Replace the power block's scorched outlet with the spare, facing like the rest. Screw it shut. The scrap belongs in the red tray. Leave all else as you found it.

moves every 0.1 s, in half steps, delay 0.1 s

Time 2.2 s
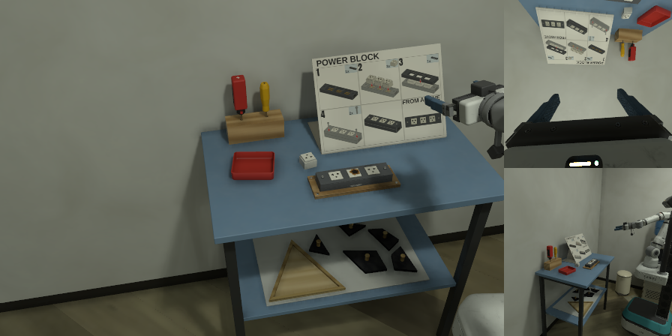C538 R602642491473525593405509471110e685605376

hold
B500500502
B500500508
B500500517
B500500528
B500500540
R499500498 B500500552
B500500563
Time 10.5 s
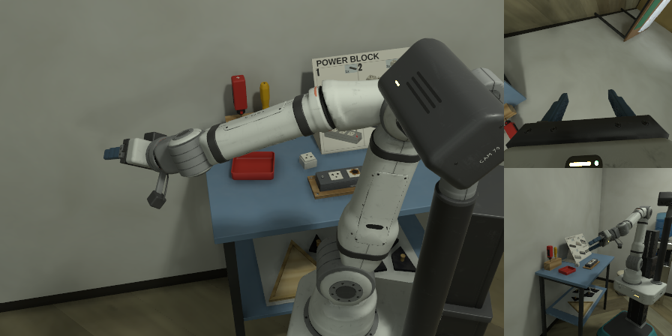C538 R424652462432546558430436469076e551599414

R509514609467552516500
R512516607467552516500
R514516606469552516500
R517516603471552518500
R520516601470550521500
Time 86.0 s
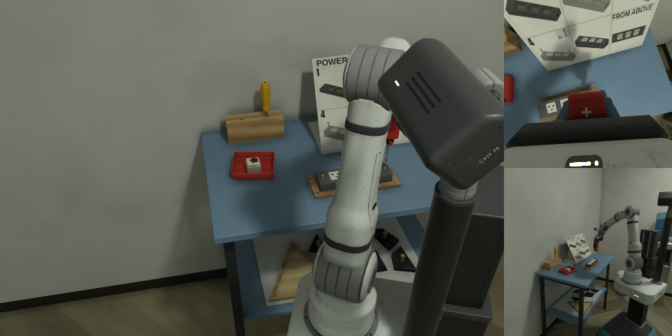C538 R585691539501590544600500497042e547601437

R500518500
hold
hold
R500518500
hold
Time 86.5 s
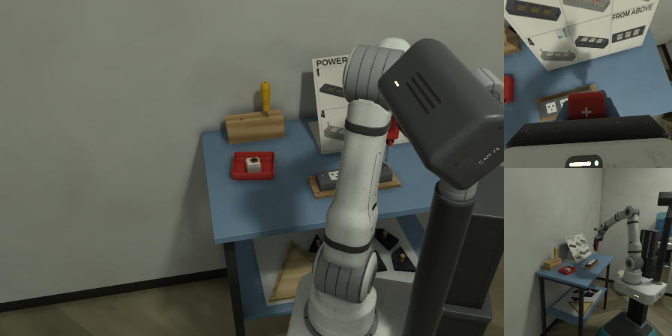C538 R585691539501590543600500497042e546601437

R500520500
hold
hold
hold
hold
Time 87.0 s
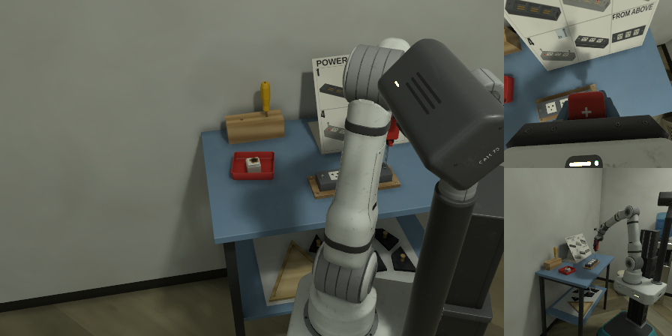C538 R585692539501590543600500497042e547601437

hold
R502520499
hold
hold
hold
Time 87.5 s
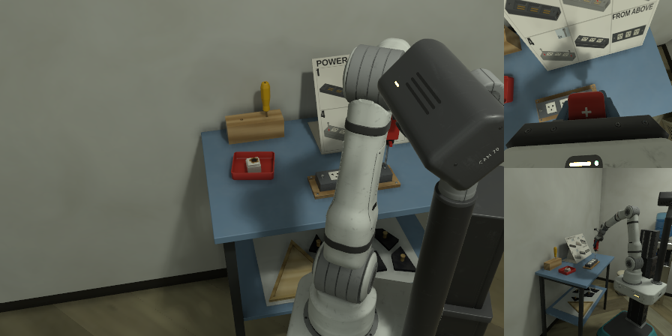C538 R585692539501590544600500497042e547601437

R500520500
hold
hold
hold
hold
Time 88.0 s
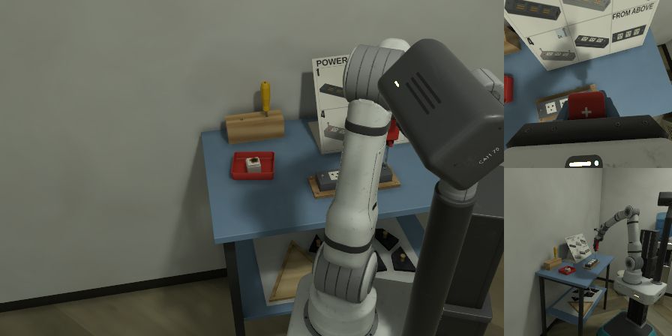C538 R585692539501590544600500497042e547601437

hold
hold
R500518500
hold
hold
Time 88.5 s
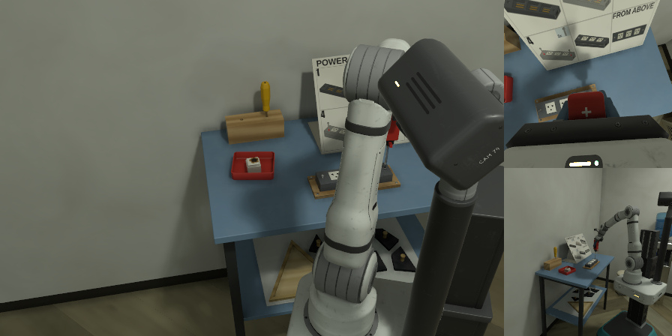C538 R585693539501590543600500498041e547601438

hold
hold
hold
hold
hold
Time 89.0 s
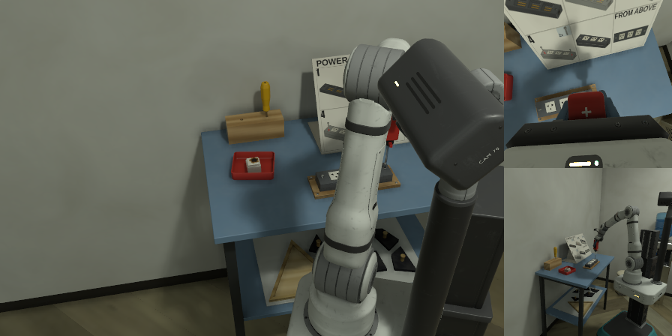C538 R585693539501590543600500499042e547601438

R502516499
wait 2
R502510499
R502504499
R502502499497500500500
R500500500497496500500
R500500500498488501500
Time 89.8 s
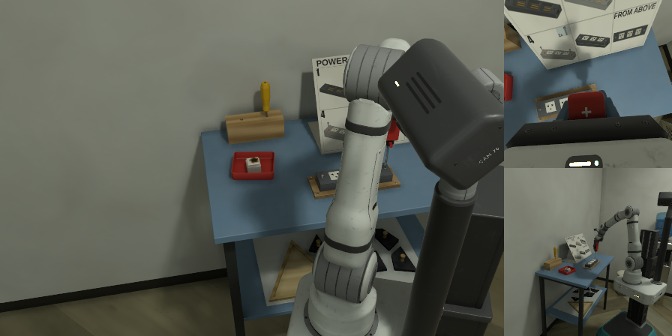C538 R585693539500590543600500500042e547601438

R499500498500482500500
R499496498500486500500
R497492500
R500484500
R500480500
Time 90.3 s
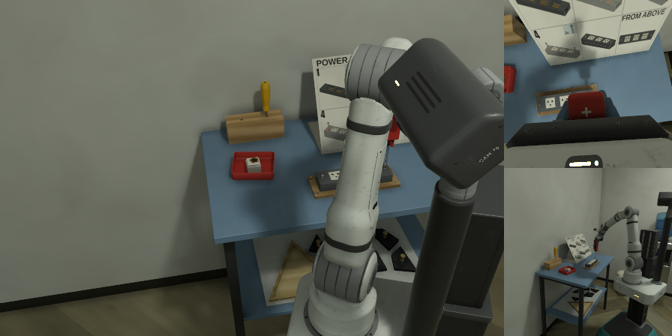C538 R584691539496591542600500509042e547601438

R500484500
hold
hold
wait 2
R500486500
R499474498
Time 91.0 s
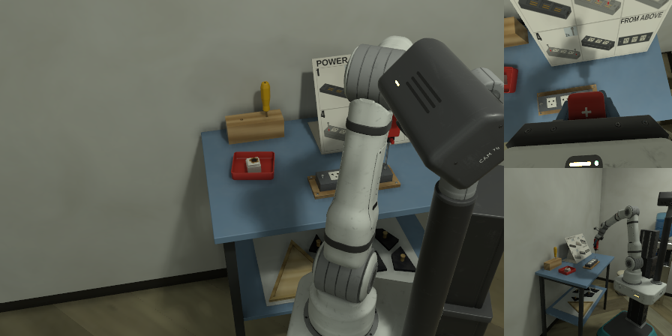C538 R584689539496591542600500508042e547601437

R486466495
R468468495500502500500
R440476491500504500500
R415486488500506500500
R398494483500506500500
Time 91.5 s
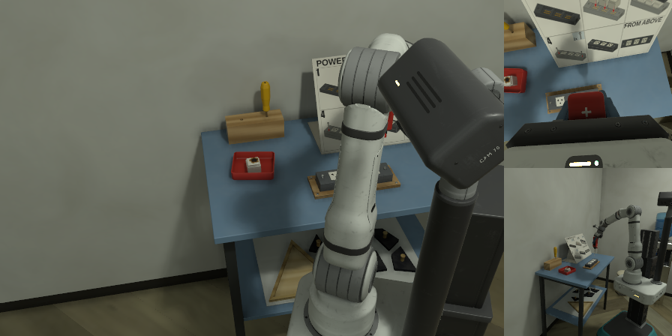C538 R574683537498591542600500506042e542599431

R394494484500506500500
R394496484498506501500
R395496483498506501500
R401502483498506501500
R413508486500504500500
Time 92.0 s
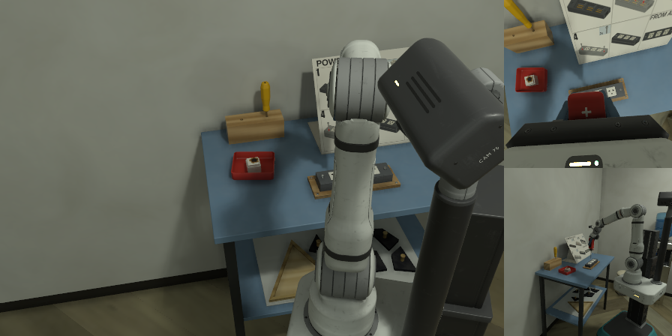C538 R547683533500591542600500500042e537598421

R440514491
R465516494
R485508497
R494502499
hold
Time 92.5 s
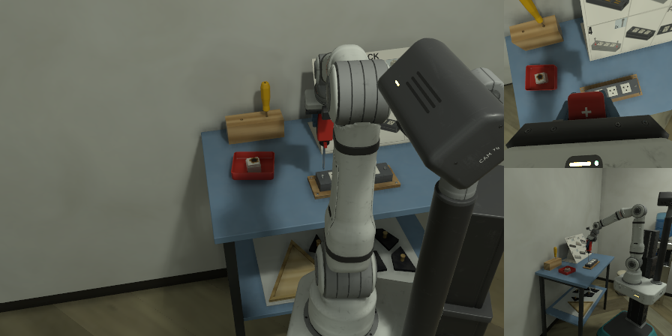C538 R538685532501591542600500499042e536598421

hold
hold
R502498499500502500500
hold
hold
hold
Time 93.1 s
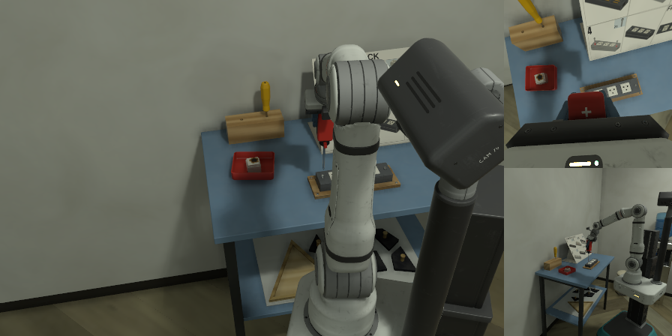C538 R538686532501591542600500498042e536598421

R499506498
R497514500
R497520500
R500520500
R500520500
R499518498
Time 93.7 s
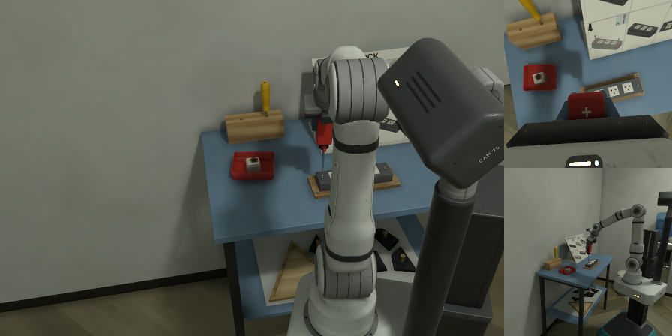C538 R538690532501591542600500498042e536598423

R499518498
R500516497
R500518500
R500520500
hold
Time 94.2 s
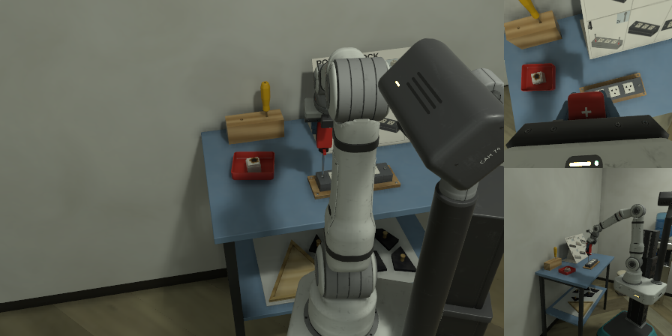C538 R538691532501591542600500498042e536598423

hold
hold
hold
R500518500
hold
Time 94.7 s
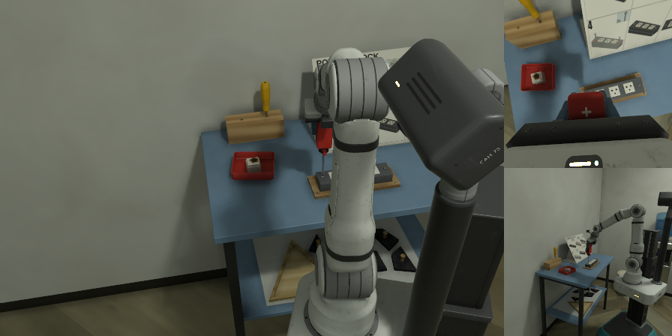C538 R538692532501590543600500498042e536598423

hold
R500520500
hold
hold
hold
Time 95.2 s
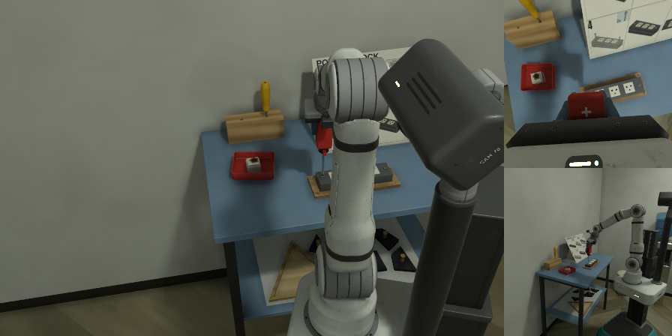C538 R538692532501590543600500498042e536598423

hold
hold
R500520500
hold
hold
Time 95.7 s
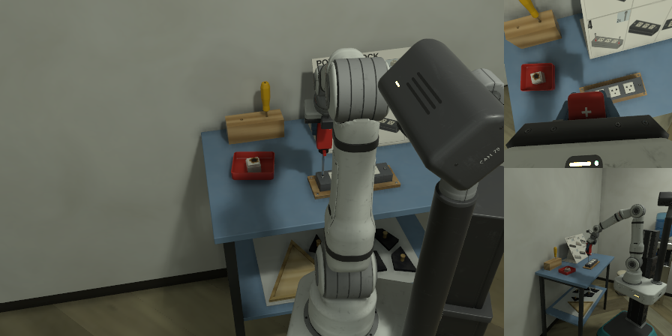C538 R538692532501590543600500498042e536598423

hold
hold
R500520500
hold
hold
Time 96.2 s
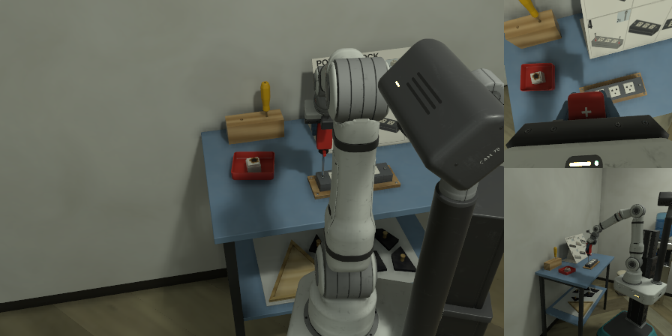C538 R538692532501590543600500498042e536598423

hold
hold
hold
hold
R500518500498502501500
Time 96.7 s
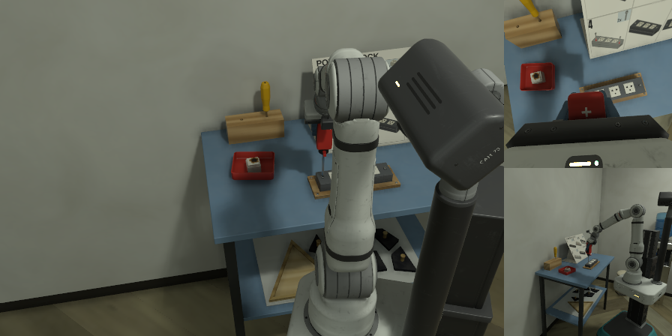C538 R538693532500590543600500500042e536598424

hold
hold
hold
hold
hold
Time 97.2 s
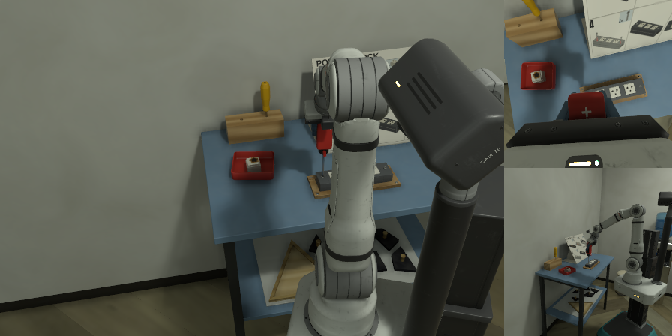C538 R538693532500591542600500501042e537598424

R500510500
R500504500
R500502500498500501500
R500500500498496501500
R500500500498488501500
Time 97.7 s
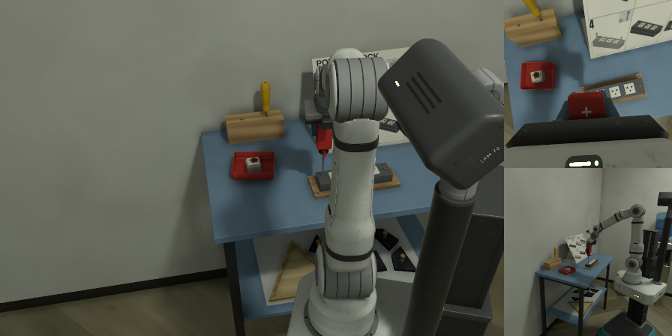C538 R538693532500591542600500501042e537598423

R497500500500484500500
R497496500500488500500
R499492498500494500500
R500486500
R500480500
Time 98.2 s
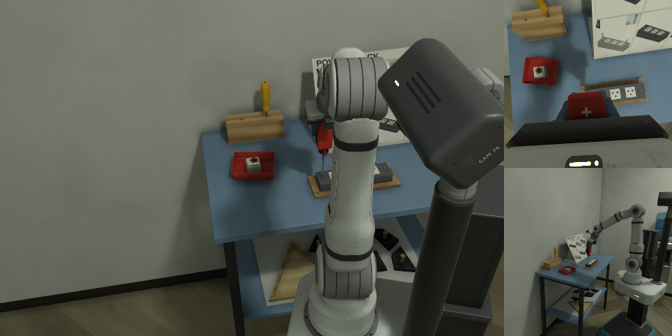C538 R538692532496591542600500510042e537598423

R500484500
hold
hold
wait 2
R500486500
R502474499500502500500
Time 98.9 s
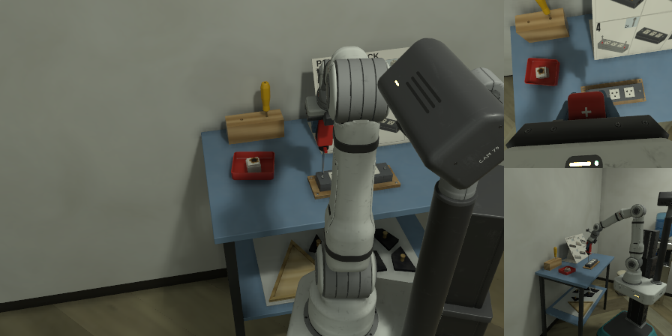C538 R538690532496591542599500510042e537598422

R507470492500512500500
R515476483500526500500
R524486472500544500500
R530496464500556500500
R532504463500560500500
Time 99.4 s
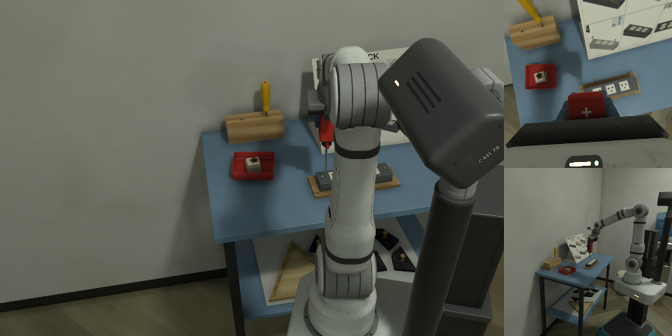C538 R541684528505591542599500488042e536598415

R533508461500562500500
R533508461500562500500
R534508459500562500500
R534508459500562500500
R532510457500564500500
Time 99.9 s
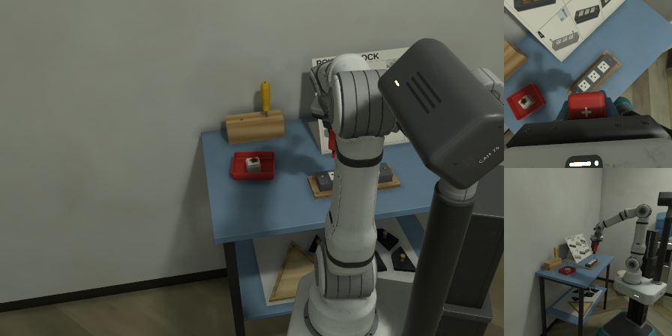C538 R550687518526591534579500439042e536598412

R531508458500564500500
R531508458498562501500
R530508457498562501500
R530508457500562500500
R528508455499562498500
